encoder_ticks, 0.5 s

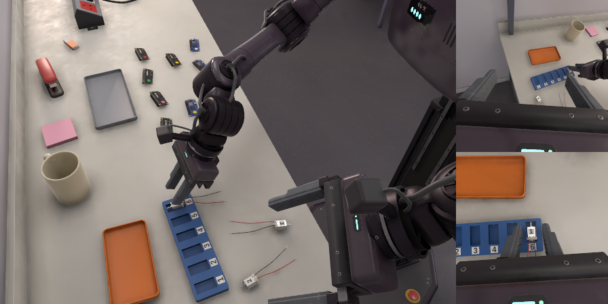R joints 38 13 -44 80 -46 -69 -94, 614 -27 58, 52 3 -86, 6 -100 1, 32. L joints 23 77 -4 122 -63 -6 -77, 534 275 311, 67 -36 -65, -38 -92 12, 110. Torso joints 795. Camera 658 457 736, -21 -62 -76, -95 32 -1
2482,2195,1545,2962,1520,1264,974,32,2309,2920,1998,3434,1332,1984,1171,110,795

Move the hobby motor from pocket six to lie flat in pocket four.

2482,2195,1542,2958,1526,1267,976,32,2309,2920,1998,3433,1332,1985,1170,110,795
